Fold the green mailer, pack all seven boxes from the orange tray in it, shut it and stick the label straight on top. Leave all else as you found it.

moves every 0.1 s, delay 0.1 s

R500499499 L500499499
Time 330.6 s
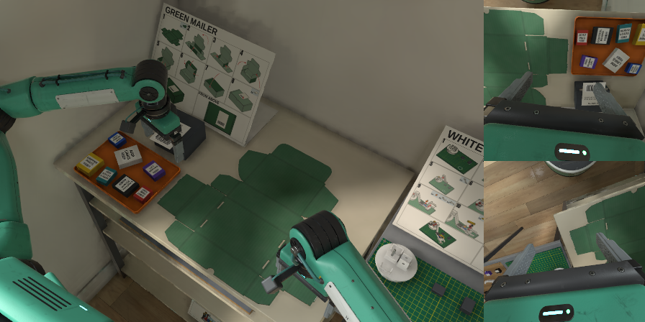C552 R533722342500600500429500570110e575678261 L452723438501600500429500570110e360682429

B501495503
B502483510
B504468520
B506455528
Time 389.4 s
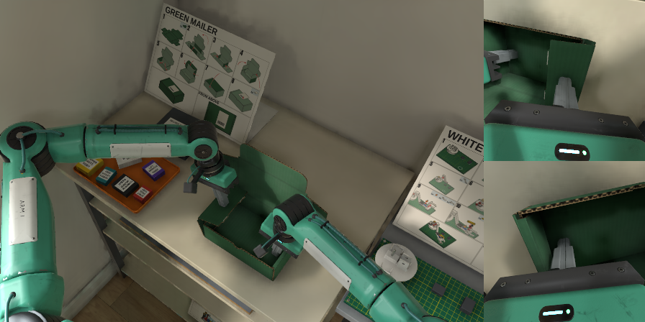C552 R524774391489599508419486557000e583711311 L491752413521597486422525557000e389690407

L511513492
L507518495501500499500e508504502
L505520501507500496500e498502500
L504518506514500492500
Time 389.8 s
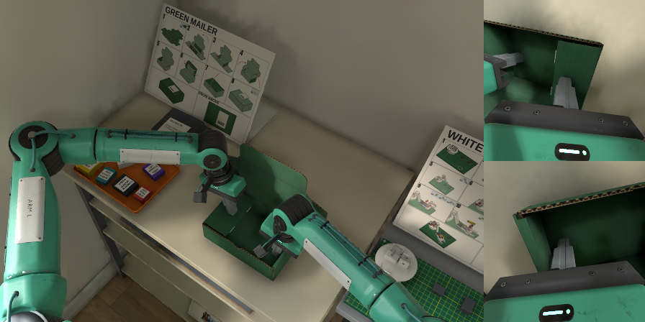C552 R524774391489599508419486557000e583711311 L496757410522597488422525557000e392691408

L504515509518500487500
L504513510521500484500
L504511510521501483500
L504508510520501483500
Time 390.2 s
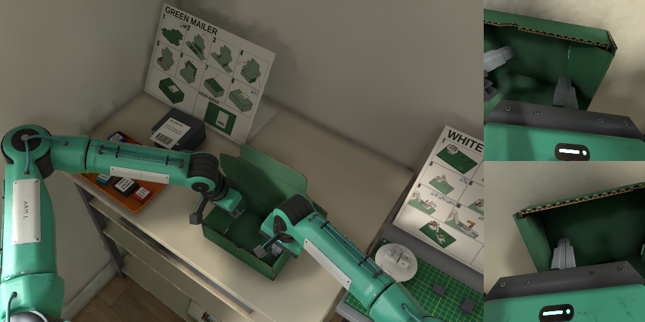C552 R524774391489599508419486557000e583711311 L497763413540591515426522564000e384695406

L501507506517500488500e487511497
L499505502513498494500
L497504503510495502500
L494505508509491508500
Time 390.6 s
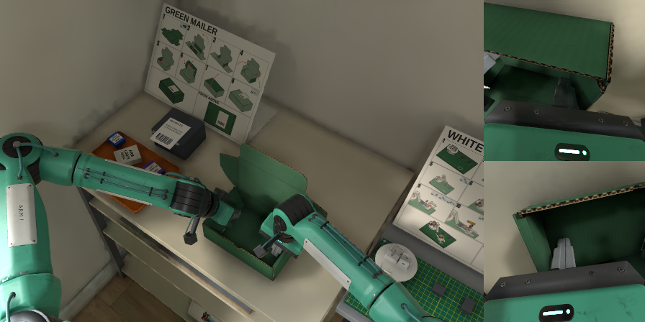C552 R524774391489599508419486557000e583711311 L498766415551578535428517568000e381699406

L491505511509489511500
L488505514509489512500
L487504516509489512500
L486502516508489511500
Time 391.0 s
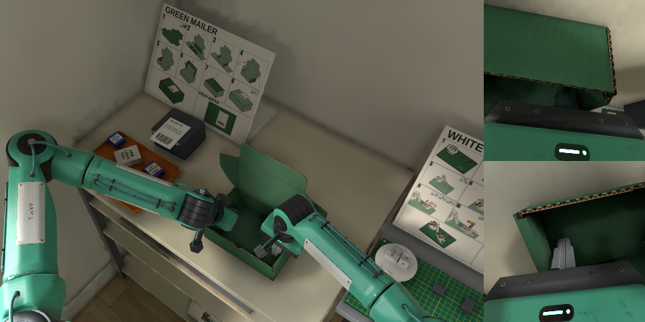C552 R524774391488599509419485557000e583711311 L495767418533580551418497558000e390697408

L489501513505493507500
R500520498 L492502510503496504500e504496501
L494507507502498502500e502499501
L494513506e501504501
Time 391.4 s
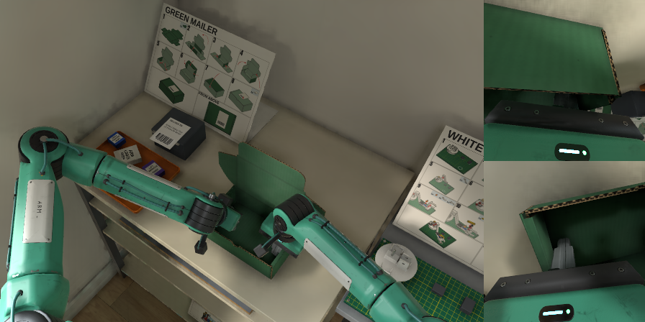C552 R524774391488599509419485557000e583711311 L492768420523579557415488551000e394696409

L495519506e503509501
L495524505e502510502
L495522506
L496517505499499500500
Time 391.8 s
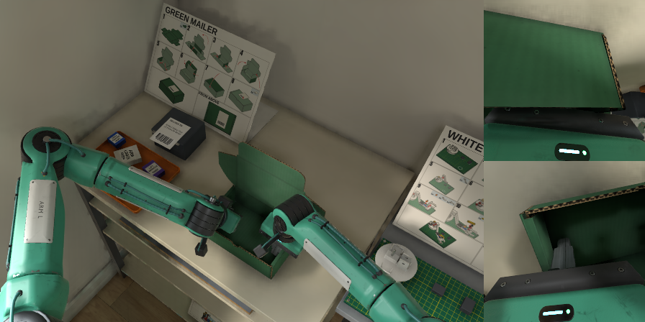C552 R524774391488599509419485557000e583711311 L492770421523579558415487551000e395697409

L501506501497502496500
L505495497494505493500
L504492494486505497500
L501492491477504504500
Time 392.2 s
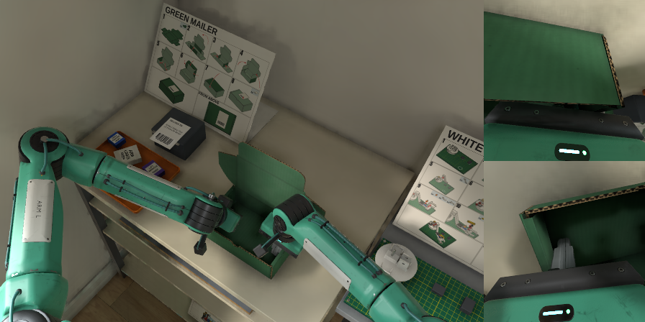C552 R524774391489599509419486557000e583711311 L493769419528582550417494555000e391696409

R499518498 L500494489473503509500
R499516498 L499496488472503510500e508491500
R499514498 L499496488471503510500
R499512498 L499495489473502509500
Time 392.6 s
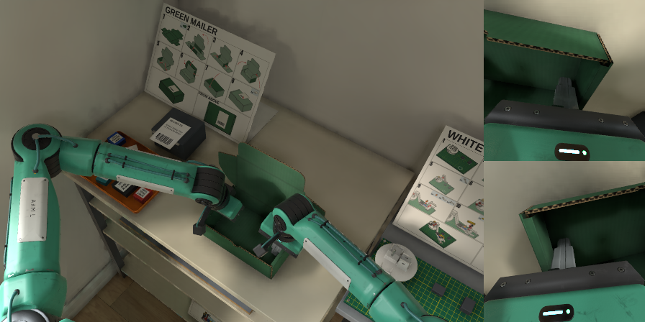C552 R524774391489599509419486557000e583711311 L493767415518597513419507559000e393693409

L499497492483501506500
L500499496
hold
L500500500500500500500
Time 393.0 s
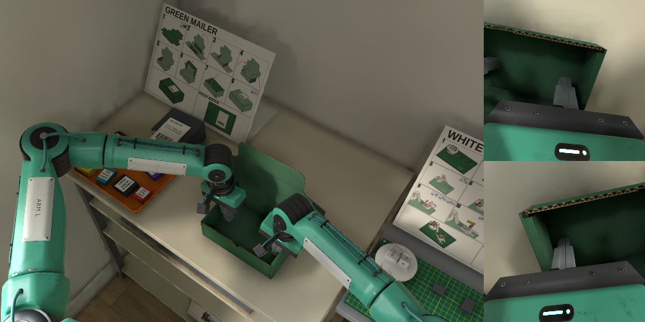C552 R524774391489599508419486557000e583711311 L493766412511599492420514558000e395694409

hold
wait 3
R500485497e500489500 L501474500e502500500
R500458497e501475499 L499448501e497479496
R501436497502498500500e503468497 L488441506501502501500e491473494
